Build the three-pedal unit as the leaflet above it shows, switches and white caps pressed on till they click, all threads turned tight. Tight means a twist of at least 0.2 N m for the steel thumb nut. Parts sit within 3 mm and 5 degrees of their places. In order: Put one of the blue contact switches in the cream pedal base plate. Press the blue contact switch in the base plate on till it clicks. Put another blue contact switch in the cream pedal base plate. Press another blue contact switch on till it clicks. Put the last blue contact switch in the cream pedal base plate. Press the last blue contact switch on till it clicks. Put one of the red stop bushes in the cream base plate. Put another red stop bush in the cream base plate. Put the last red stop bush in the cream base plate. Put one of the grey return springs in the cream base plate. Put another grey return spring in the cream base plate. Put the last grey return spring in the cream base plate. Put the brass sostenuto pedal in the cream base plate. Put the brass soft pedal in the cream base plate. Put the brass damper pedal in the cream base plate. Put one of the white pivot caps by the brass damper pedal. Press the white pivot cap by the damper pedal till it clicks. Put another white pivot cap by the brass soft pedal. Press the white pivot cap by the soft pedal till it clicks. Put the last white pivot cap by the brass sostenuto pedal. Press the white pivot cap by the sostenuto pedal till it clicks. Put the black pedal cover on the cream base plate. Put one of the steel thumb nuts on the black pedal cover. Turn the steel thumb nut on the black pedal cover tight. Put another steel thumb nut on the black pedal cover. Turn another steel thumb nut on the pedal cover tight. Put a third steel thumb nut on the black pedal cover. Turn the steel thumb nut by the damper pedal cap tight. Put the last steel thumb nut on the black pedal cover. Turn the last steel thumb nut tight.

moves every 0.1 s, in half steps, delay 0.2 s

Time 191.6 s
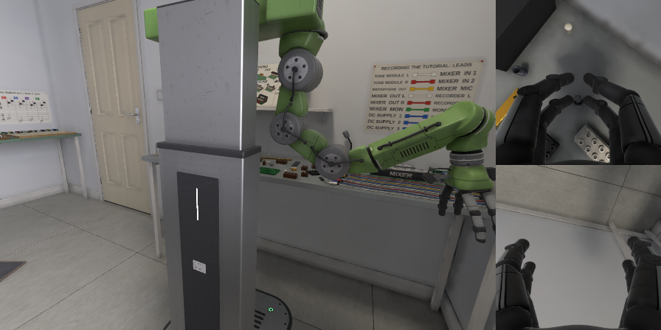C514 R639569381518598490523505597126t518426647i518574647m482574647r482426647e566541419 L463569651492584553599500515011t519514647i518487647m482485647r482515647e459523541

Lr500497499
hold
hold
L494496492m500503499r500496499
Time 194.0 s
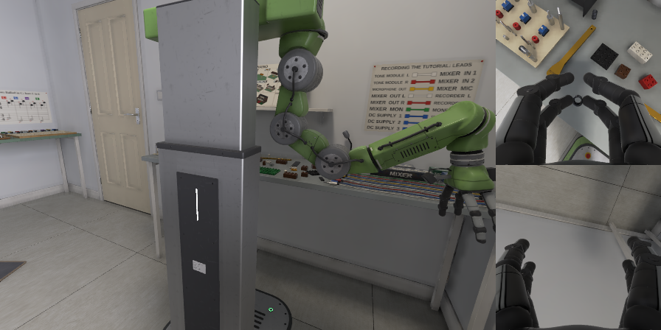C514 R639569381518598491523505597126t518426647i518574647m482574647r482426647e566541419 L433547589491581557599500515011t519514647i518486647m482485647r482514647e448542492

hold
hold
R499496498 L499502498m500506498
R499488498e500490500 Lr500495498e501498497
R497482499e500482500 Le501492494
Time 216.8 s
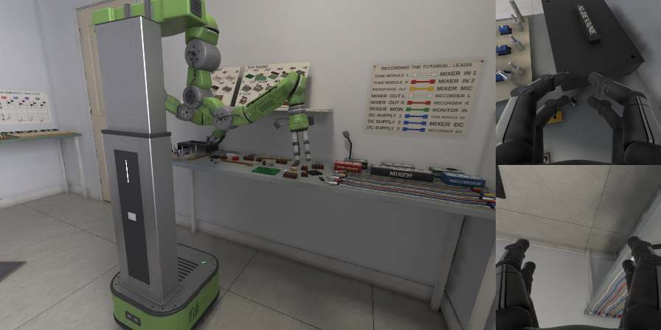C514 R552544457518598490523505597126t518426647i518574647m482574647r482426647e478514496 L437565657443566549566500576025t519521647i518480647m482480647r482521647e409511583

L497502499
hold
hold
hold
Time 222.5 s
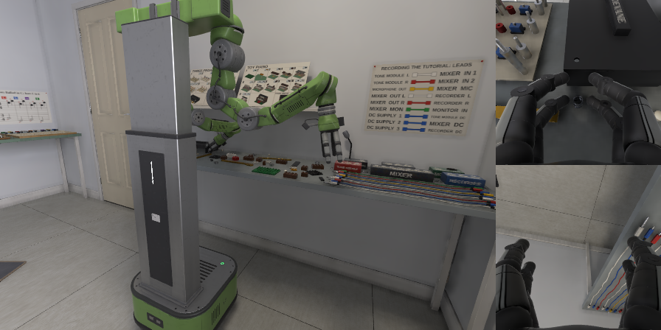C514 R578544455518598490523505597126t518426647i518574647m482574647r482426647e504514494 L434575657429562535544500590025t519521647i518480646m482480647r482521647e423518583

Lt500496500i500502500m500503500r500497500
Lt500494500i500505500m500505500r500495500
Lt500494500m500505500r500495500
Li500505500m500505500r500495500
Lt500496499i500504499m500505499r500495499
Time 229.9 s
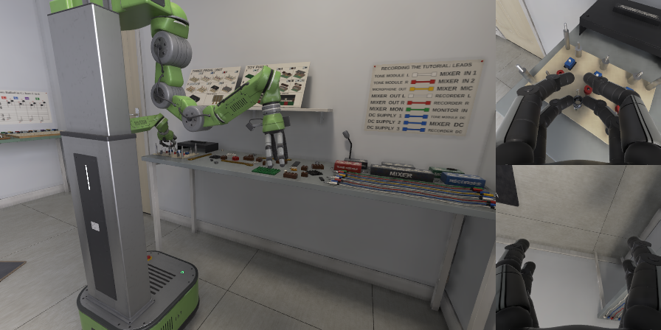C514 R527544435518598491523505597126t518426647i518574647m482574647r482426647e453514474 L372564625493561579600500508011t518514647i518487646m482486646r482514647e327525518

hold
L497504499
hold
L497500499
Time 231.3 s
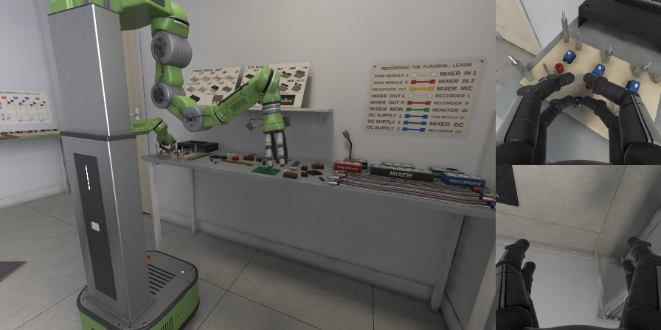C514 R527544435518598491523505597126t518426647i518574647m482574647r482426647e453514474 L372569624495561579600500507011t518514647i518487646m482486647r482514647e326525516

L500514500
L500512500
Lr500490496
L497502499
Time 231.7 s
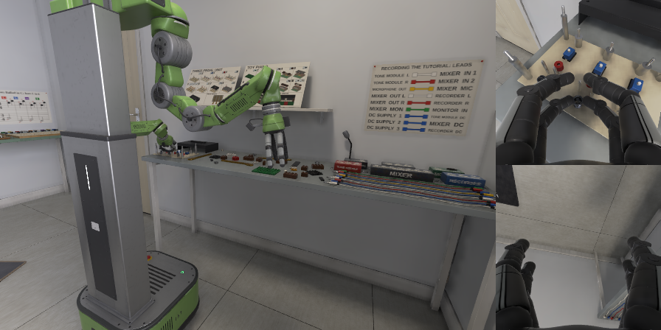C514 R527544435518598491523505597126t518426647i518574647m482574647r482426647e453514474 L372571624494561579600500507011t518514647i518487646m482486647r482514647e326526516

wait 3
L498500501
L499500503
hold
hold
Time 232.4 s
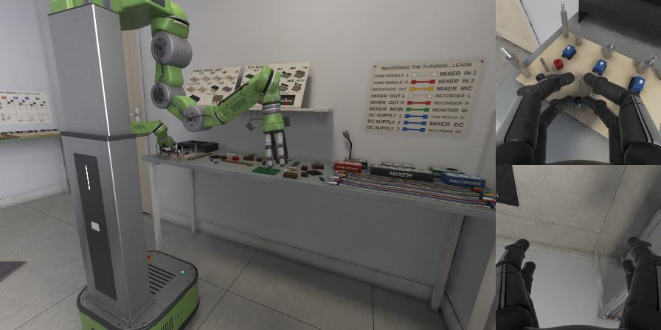C514 R527544435518598491523505597126t518426647i518574647m482574647r482426647e453514474 L372572624495561579600500507011t518514647i518487646m482486647r482514647e326526516

hold
Lt500505500i500495500m500504497r500495496
Lt500506500i500494500m500502497r500497497
Lm500501497r500499497
Lm500500498r500499498
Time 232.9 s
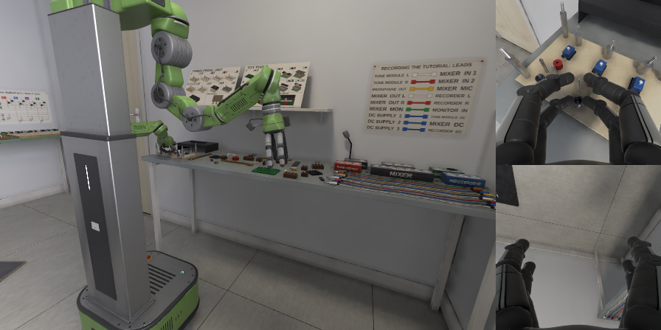C514 R527544435518598491523505597126t518426647i518574647m482574647r482426647e453514474 L372572625495561579600500507013t519515647i518486646m482486647r482514646e326526516

Lm500500499r500500499
Lm500499500r500501500
L498498501m500499501r500502501
L498492501m500498501r500502501
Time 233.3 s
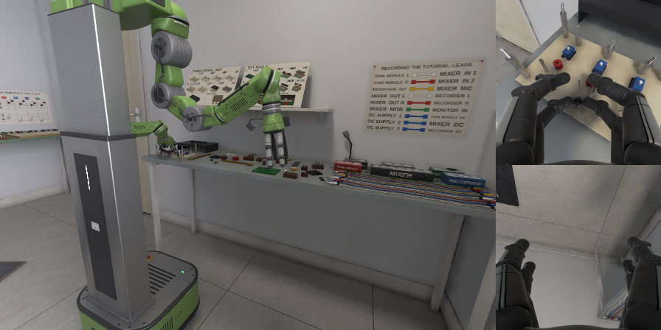C514 R527544435518598491523505597126t518426647i518574647m482574647r482426647e453514474 L372572625495561579600500507022t519519647i518481646m482485644r482515644e326526516

L497484499m500497502r500503502
L499478498
L500478500m500498501r500503501
L498482501
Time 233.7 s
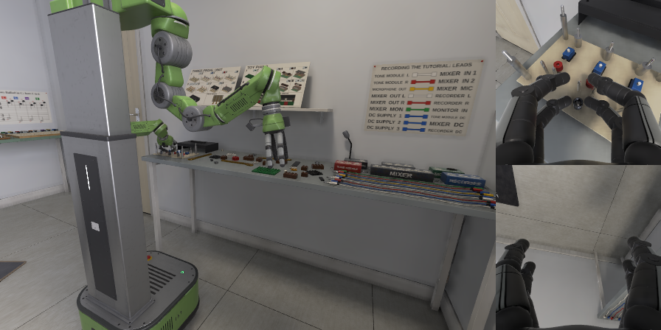C514 R527544435518598491523505597126t518426647i518574647m482574647r482426647e453514474 L372570625495561579600500507023t519520647i518481646m482483645r482517645e326526516

L498476501
L498462501
L498454501
L497452499
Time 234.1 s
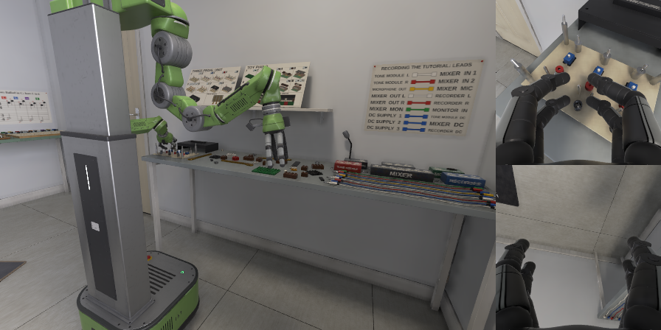C514 R527544435518598491523505597126t518426647i518574647m482574647r482426647e453514474 L372566625495561579600500507023t519520647i518481646m482481646r482520646e326525516

L497456499
L498468501
L497484502
hold
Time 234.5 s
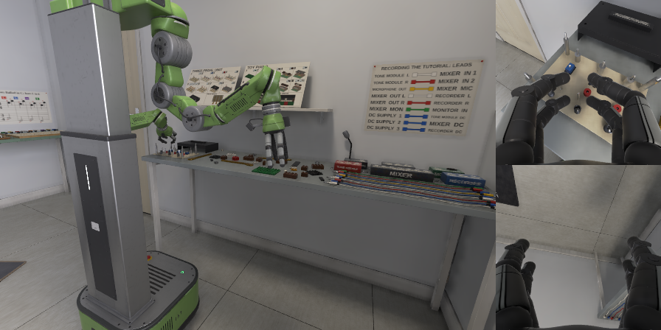C514 R527544435518598491523505597126t518426647i518574647m482574647r482426647e453514474 L372556624495561579600500507023t519520647i518481646m482481646r482520646e326523516

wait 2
Lt500502501i500498501m500498501r500502501
Lt500514504i500486504m500486504r500514504
Lt500531505i500467505m500466505r500533505
Lt500545500i500456500m500454500r500544500
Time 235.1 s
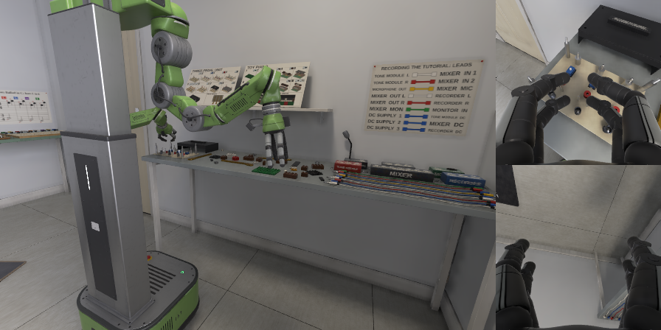C514 R527544435518598491523505597126t518426647i518574647m482574647r482426647e453514474 L372554625495561579600500507023t519520647i518481646m482481647r482520647e326523516

Lt500539496i500459496m500459496r500541496
Lt500524495
Lt500510497
Lt500504499
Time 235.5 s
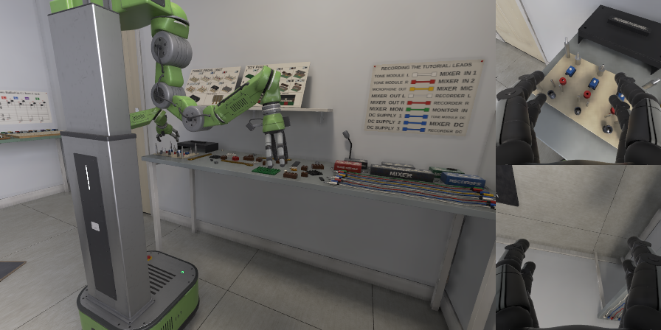C514 R527544435518598491523505597126t518426647i518574647m482574647r482426647e453514474 L372554625495561579600500507109t519564650i518439650m482437650r482562650e326523516

hold
hold
L508500502494502499500t500489500i500505500m500504500r500495500
L519502504489506498500t500487500i500510500m500510500r500490500
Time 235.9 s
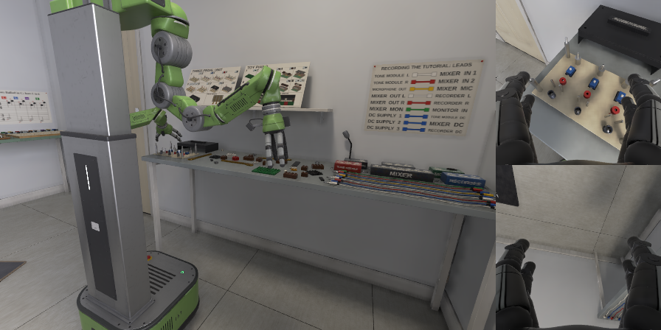C514 R527544435518598491523505597126t518426647i518574647m482574647r482426647e453514474 L372554625495561579600500507126t519575647i518427647m482427647r482574647e326523516

L538502506482512498500t500489500i500511500m500511500r500489500
L554504509473518499500t500493499i500511499m500510499r500490499
L563506511468520500500t500494499i500511499m500510499r500490499
L566506511467520501500t500495500i500511500m500511500r500489500
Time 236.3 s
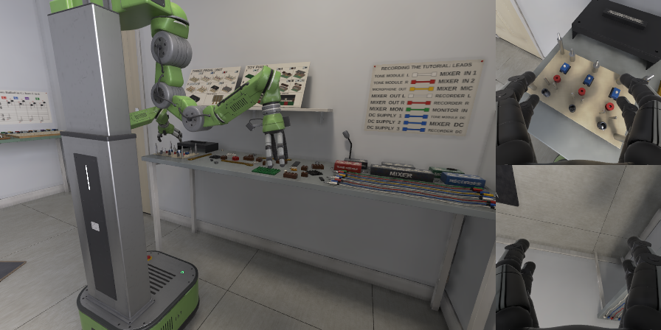C514 R527544435518598491523505597126t518426647i518574647m482574647r482426647e453514474 L376554625498567574600500502110t519562647i518436647m482436647r482564647e329523520

L567504510466520504500t500495500i500512500m500512500r500488500
L567504510466522504500t500494500i500513496m500512498r500487498
L567506510466522504500t500493500i500512493m500512494r500488494
L567506510466522504500t500492500i500513487m500513488r500487488
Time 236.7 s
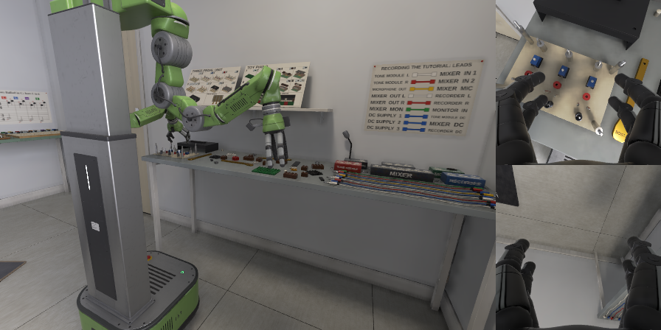C514 R527544435518598491523505597126t518426647i518574647m482574647r482426647e453514474 L391556627506583556599501488090t519556647i518449647m482448647r482552647e340521533

L567504510467522505500t500491498i500512487m500513486r500488486
L566504511468520507500t500491495i500511491m500511490r500489490
L567506510468520510500t500491491i500510496m500510495r500490495
L567510510468520510500t500490488i500506500m500509499r500491499
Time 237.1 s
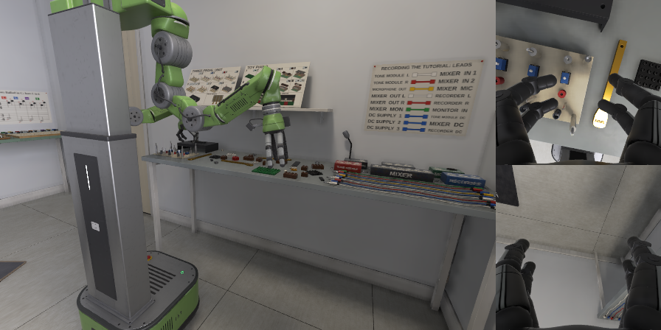C514 R527544436518598491523505597126t518426647i518574647m482574647r482426647e453514474 L406558628509594533596500471063t519546646i518467634m482466636r482534636e353516549

L564518509471520510500t500489489i500505500m500506500r500495500
L559530508473520511500t500490493m500503500r500497500
L539542505483514507500t500491497
L520550501492506503500t500504501i500502499m500502499r500498499
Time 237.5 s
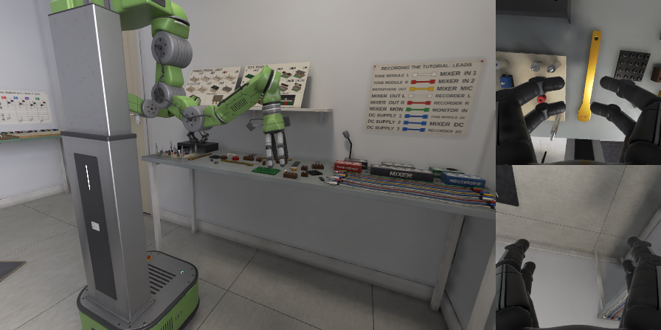C514 R527544436518598490523505597126t518426647i518574647m482574647r482426647e453514474 L421561629504600509591500458040t518532634i518476631m482477631r482523631e368506566

L504552499497502499500t500499498i500507497m500506497r500493497
L497544499t500498500i500501500m500501500r500499500
L494532499t500493498i500504499m500504499r500495499
L497522499t500496500i500497501m500497501r500503501
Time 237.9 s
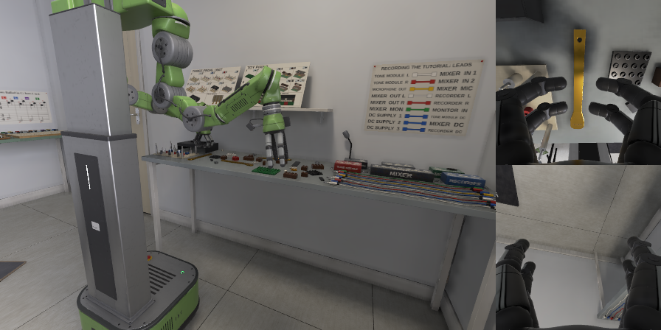C514 R527544436518598490523505597126t518426647i518574647m482574647r482426647e453514474 L427571630499600499587500451033t518529631i518479630m482479630r482521630e376502573

Li500497501
L497504499t500499501m500497501
hold
hold
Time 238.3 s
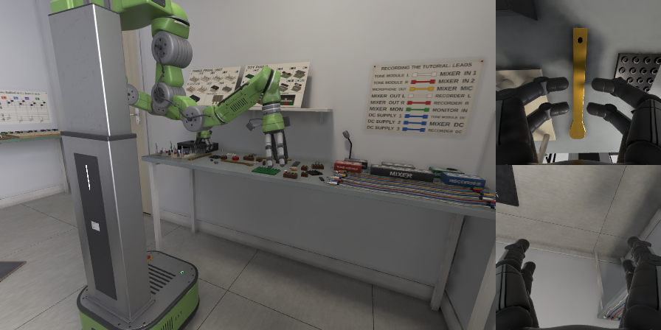C514 R527544436518598491523505597126t518426647i518574647m482574647r482426647e453514474 L427576630500600499587500452027t518523630i518480630m482480630r482520630e376504573

hold
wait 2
L496498498
hold
hold
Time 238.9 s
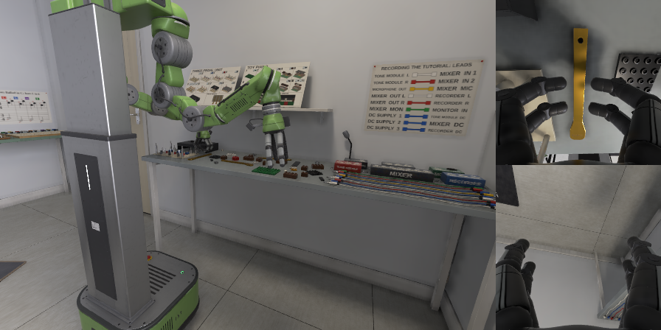C514 R527544436518598490523505597126t518426647i518574647m482574647r482426647e453514474 L427576630500600500587500452028t518522631i518478631m482478631r482522630e376504573

L499498498
hold
L497504499
L497512499
L498524501
L500532500
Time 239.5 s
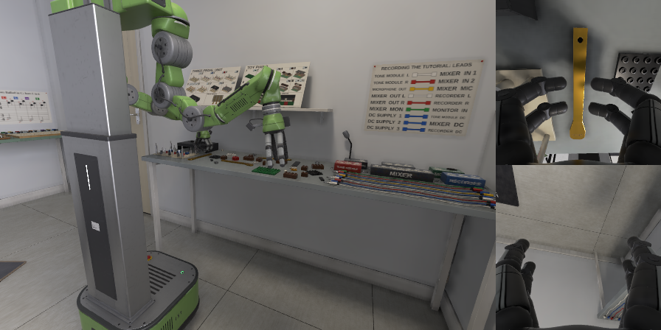C514 R527544436518598491523505597126t518426647i518574647m482574647r482426647e453514474 L427577630500600500587500452028t518522631i518478631m482478631r482522630e376505573

L500534500
L499526498
L497512499
L497504499
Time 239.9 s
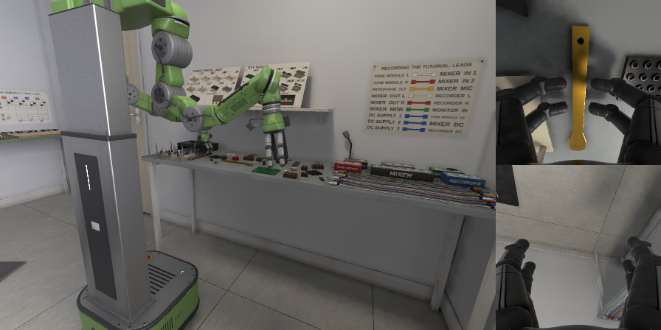C514 R527544436518598491523505597126t518426647i518574647m482574647r482426647e453514474 L427583630500600499587500452028t518522631i518478631m482478631r482522630e377506574

hold
hold
Lt500496500i500503500m500503500r500498501
Lt500494500i500505500m500505500r500496501
Li500505500m500505500r500495500
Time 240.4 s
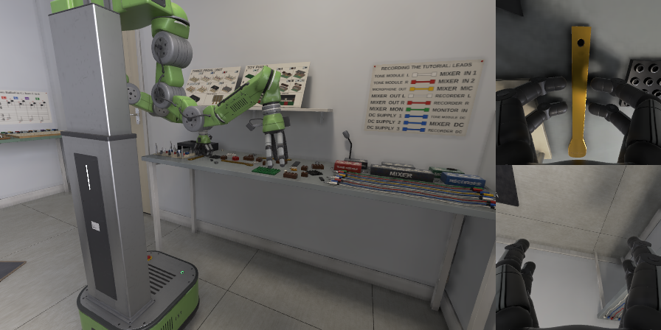C514 R527544436518598491523505597126t518426647i518574647m482574647r482426647e453514474 L427585630500600500587500452028t518522631i518478631m482478631r482522630e377506574

Lt500497500i500505500m500505500r500495500
Lt500502500i500505500m500505500r500495500
Li500505500m500505500r500495500
Lt500499499i500504498m500504498r500495498
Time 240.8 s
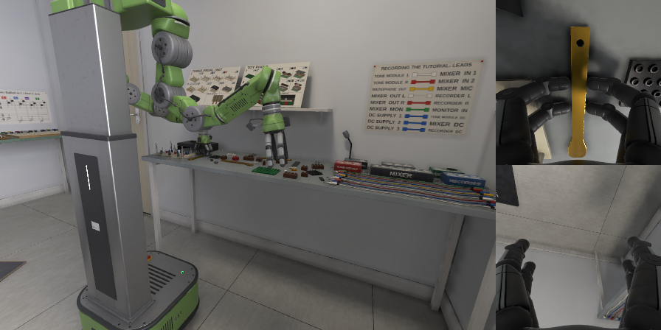C514 R527544436518598490523505597126t518426647i518574647m482574647r482426647e453514474 L427585630500600500587500452017t518516631i518483631m482483631r482517631e377506574

Lt500490494i500514491m500514491r500485491
Lt500484490i500522484m500522484r500477483
Lt500484490i500524483m500524482r500474481
Lt500485491m500524483r500475482
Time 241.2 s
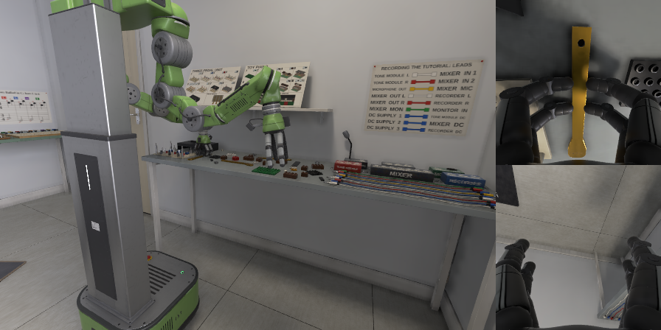C514 R527544436518598490523505597126t518426647i518574647m482574647r482426647e453514474 L427585630500600499588500452013t518515629i518487630m482486630r482515630e377506574

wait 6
L499496498
hold
hold
hold
L496486498501500502500
L494472499
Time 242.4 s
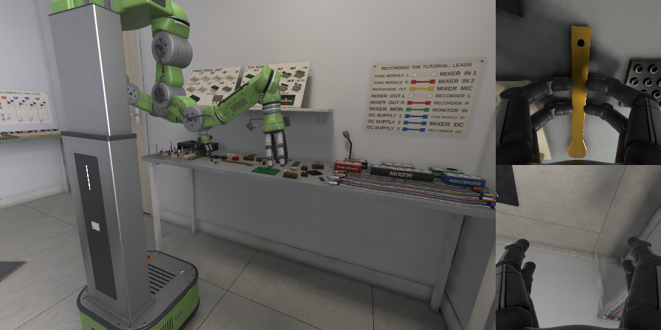C514 R527544436518598490523505597126t518426647i518574647m482574647r482426647e453514474 L427585630500600500587500452013t519515629i518486630m482486630r482515630e377506574

L496460498
L497452499
L499456498
L499466498
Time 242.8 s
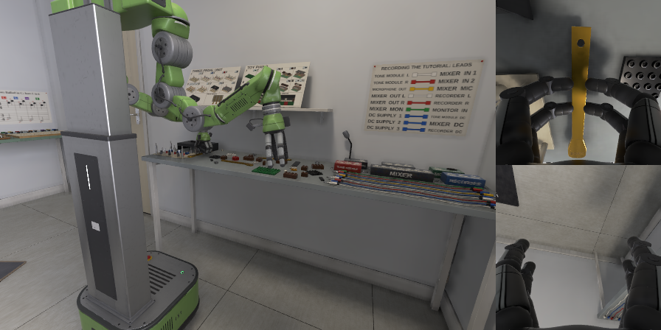C514 R527544436518598490523505597126t518426647i518574647m482574647r482426647e453514474 L427579630500600501587501452013t519515629i518486630m482486630r482515630e376506573

L499482498
L497492499
hold
hold
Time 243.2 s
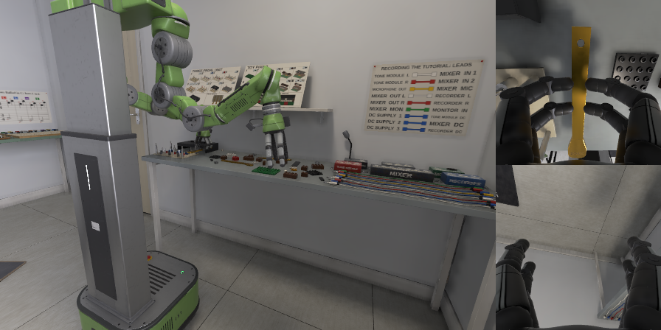C514 R527544436518598490523505597126t518426647i518574647m482574647r482426647e453514474 L427574630500600501587500451013t519515629i518486630m482486630r482515630e376504572

hold
hold
hold
L497498499
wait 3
L498486497
L494474499
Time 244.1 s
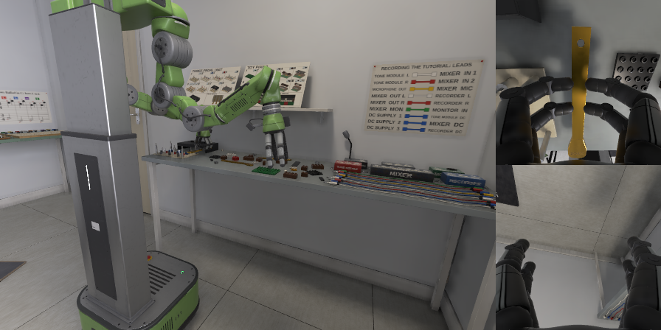C514 R527544436518598490523505597126t518426647i518574647m482574647r482426647e453514474 L427574630500600501587501452013t519515629i518486630m482486630r482515630e376504572

L484454501
L466442504
L437450507498498501500
L410468510498496501500
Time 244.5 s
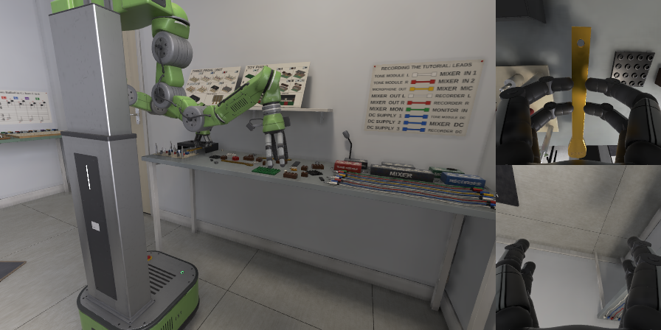C514 R527544436518598490523505597126t518426647i518574647m482574647r482426647e453514474 L426569630500600501587500451013t519515629i518486630m482486630r482515630e374503572

L394488511496496501500
L388500513497496502500
L388506513498496501500
L390508512498496501500
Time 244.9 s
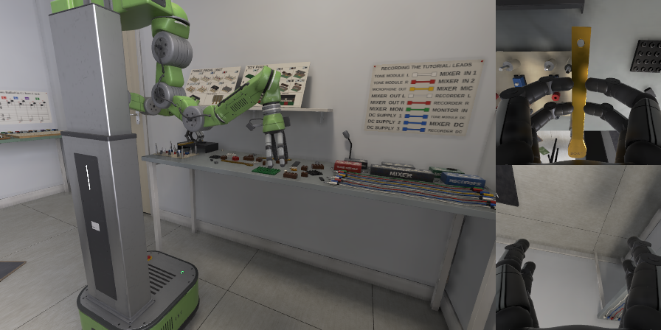C514 R527544436518598491523505597126t518426647i518574647m482574647r482426647e453514474 L409562632500600500588500453013t519515629i518486630m482486630r482515630e365504569

L399510511
L412512509498496501500
L438520506
L468526502
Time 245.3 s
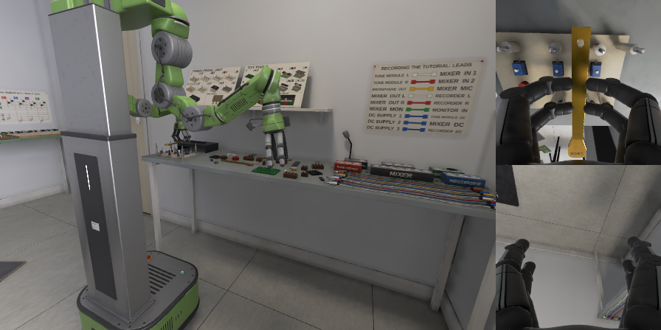C514 R527544436518598491523505597126t518426647i518574647m482574647r482426647e453514474 L387564636501600500590499456013t519515629i518486630m482486630r482515630e354507566

L488524501
L496518498
L497508499
hold
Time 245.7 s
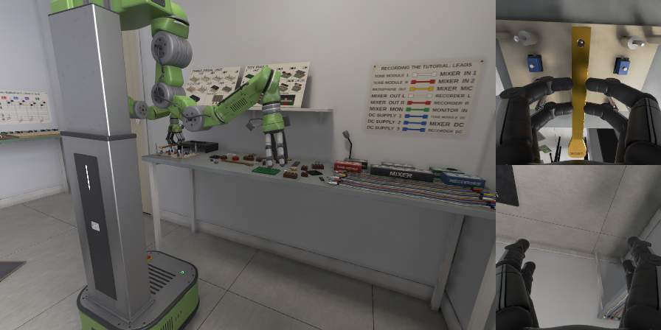C514 R527544436518598490523505597126t518426647i518574647m482574647r482426647e453514474 L379569637501600499590499457013t519515629i518486630m482486630r482515630e351509565

hold
hold
hold
L498498501498502501500
L498502501
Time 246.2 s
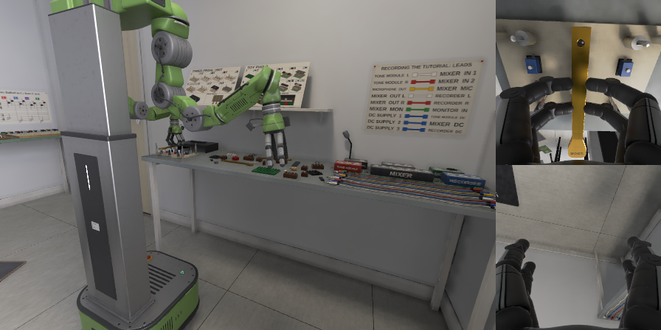C514 R527544436518598490523505597126t518426647i518574647m482574647r482426647e453514474 L379570637500600500590500457013t519515629i518486630m482486630r482515630e351510565

L499504498
L498506497
L499506498
hold
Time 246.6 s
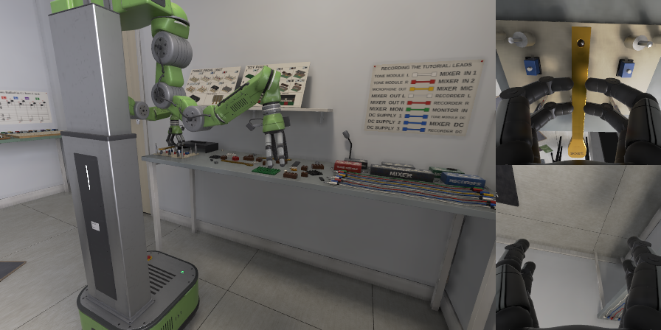C514 R527544436518598490523505597126t518426647i518574647m482574647r482426647e453514474 L379571637500600499590500456013t519515629i518486630m482486630r482515630e351510565

hold
L499498498
L498500501
hold
L494498499
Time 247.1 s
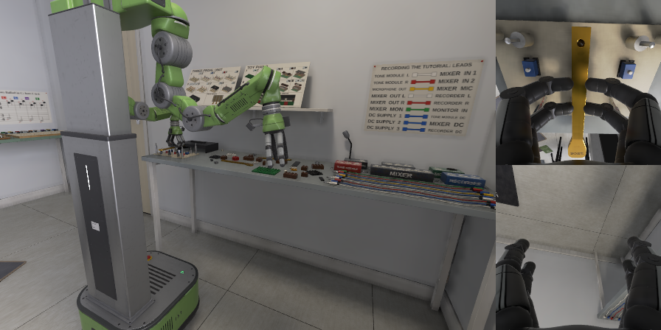C514 R527544436518598490523505597126t518426647i518574647m482574647r482426647e453514474 L379572637500600499590500456013t519515629i518486630m482486630r482515630e351510565

L494498499
L496500498
L498500497
hold
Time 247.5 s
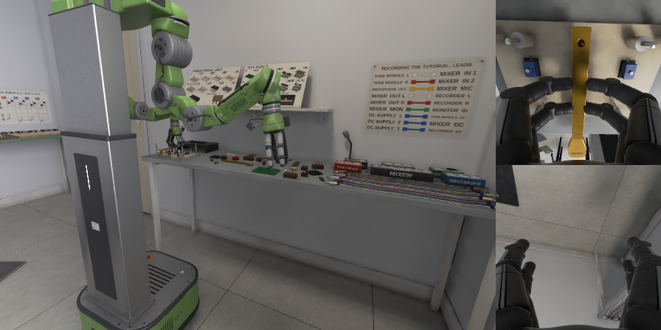C514 R527544436518598490523505597126t518426647i518574647m482574647r482426647e453514474 L379573637500600499590500456013t519515629i518486630m482486630r482515630e351510565

L499498498
L499500498
L499506498
L497510499
L497512499
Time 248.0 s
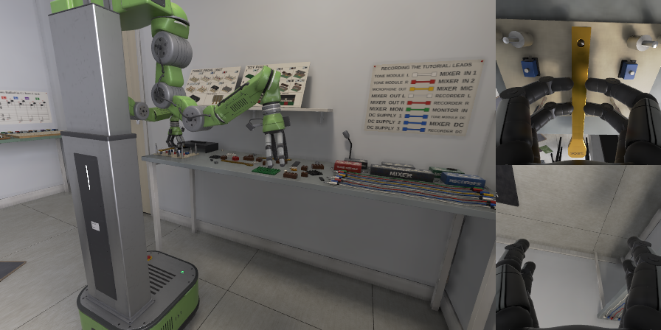C514 R527544436518598490523505597126t518426647i518574647m482574647r482426647e453514474 L379573637500600499590500456013t519515629i518486630m482486630r482515630e351511565

L497510499
hold
hold
hold
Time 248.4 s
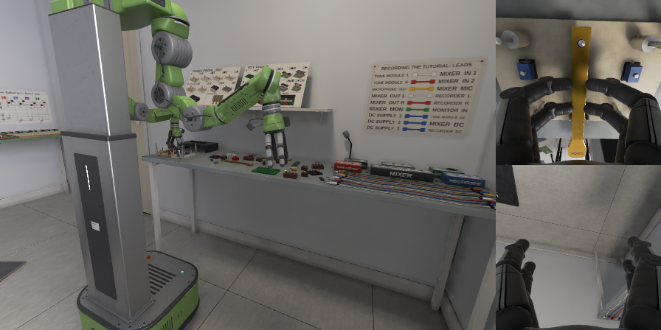C514 R527544436518598490523505597126t518426647i518574647m482574647r482426647e453514474 L379576637500600499590500456013t519515629i518486630m482486630r482515630e351511565

L499498498502500499500t500492496i500513493m500514493r500486493
Lt500501500i500501500m500501500r500499500
Li500499500m500499500r500501500
Lt500502500i500498500m500498500r500502500
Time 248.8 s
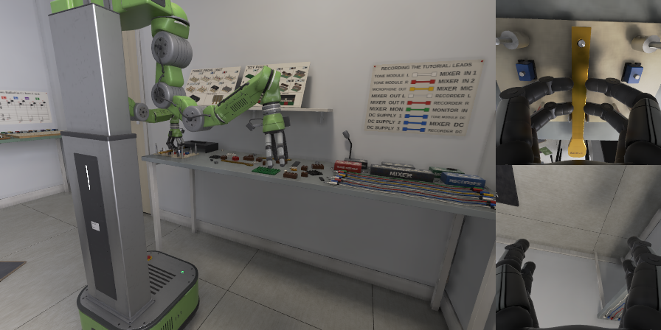C514 R527544436518598490523505597126t518426647i518574647m482574647r482426647e453514474 L379577637500600500590500456013t519515629i518486630m482486630r482515630e351512565

Lt500502499i500498499m500498499r500502499
L497500499t500503500i500498500m500498500r500502500
Lt500502500i500498500m500498500r500502500
Li500497501m500497500
L497496499t500500501
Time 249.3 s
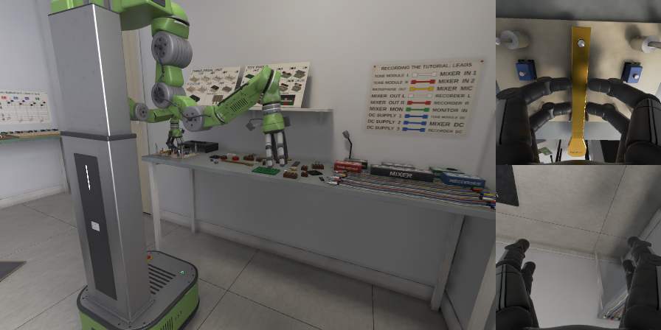C514 R527544436518598490523505597126t518426647i518574647m482574647r482426647e453514474 L379576637500600500590500456019t519519629i518484630m482483630r482518631e351512565

L499490498m500498500
L499482498
L497478499i500499500
L496478498
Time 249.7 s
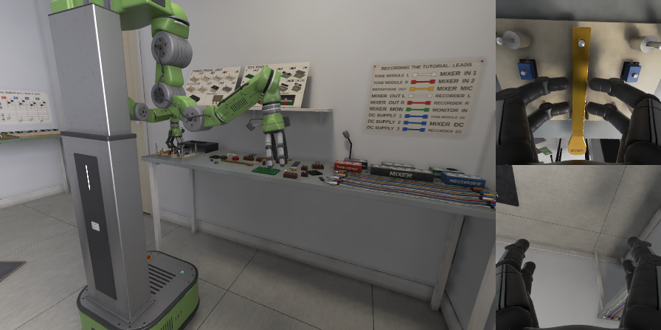C514 R527544436518598490523505597126t518426647i518574647m482574647r482426647e453514474 L379575637500600500590500456022t519519630i518481630m482481630r482519631e351511565

L497480499
L499474498
L499458498
L497448499
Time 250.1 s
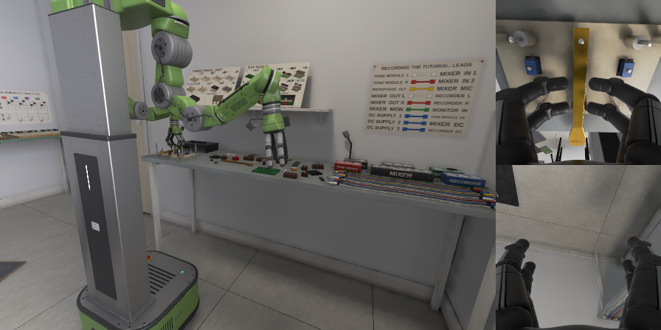C514 R527544436518598490523505597126t518426647i518574647m482574647r482426647e453514474 L378571637500600500590500456023t519519630i518481631m482481630r482519631e351510565

L497446499
L497454499
L499468498
L499484498
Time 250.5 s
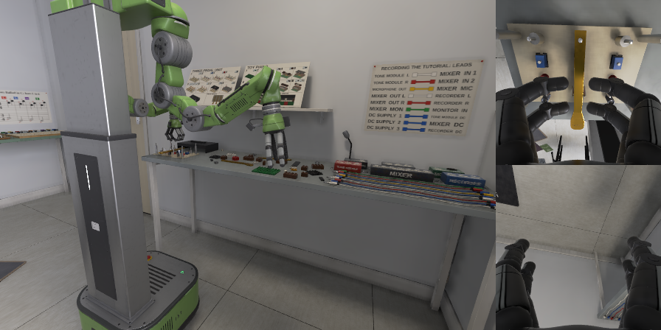C514 R527544436518598490523505597126t518426647i518574647m482574647r482426647e453514474 L378561637500600500590500456023t519519630i518480631m482481630r482519631e351506565

L497494499
hold
hold
hold
